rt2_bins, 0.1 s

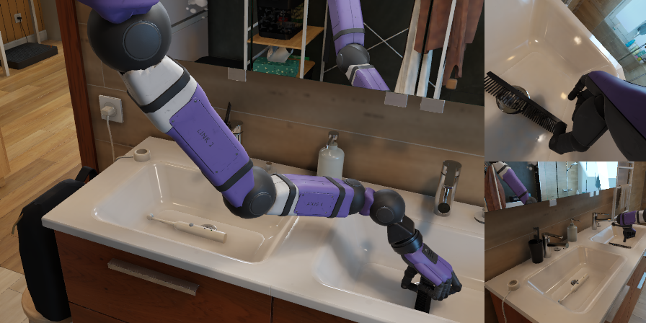R 464 351 810, 1 -3 -100, 100 -1 1, 23, tips 16 19 106, 17 77 105, 7 37 87, -8 31 78, -19 32 70. Base. Camera 437 -610 1626, -35 80 -49, 92 40 1

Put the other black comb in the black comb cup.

0 127 129 119 129 129 128 193 128 128 128 128 128 128 128 128 128 128 128 128 128 128 128 128 128 128
